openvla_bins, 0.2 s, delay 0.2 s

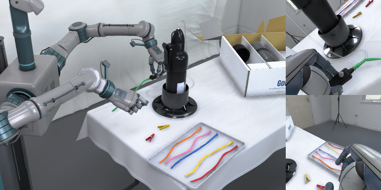R -28 34 1505, 26 38 89, 90 24 -37, 23, tips 17 19 106, 17 78 106, 6 37 87, -9 32 79, -18 32 70. L 66 -99 1978, -3 87 50, -69 -38 61, 18, tips 15 -29 122, 21 -62 123, 4 -62 124, -12 -54 119, -27 -56 107. Camera 1007, 1 -85 -52

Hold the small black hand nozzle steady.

127 129 120 127 131 130 65 128 128 128 128 128 128 128 128 128 128 128 128 128 128 128 131 136 133 128 128 128 9 128 128 128 128 128 128 128 128 128 128 128 128 128 128 128
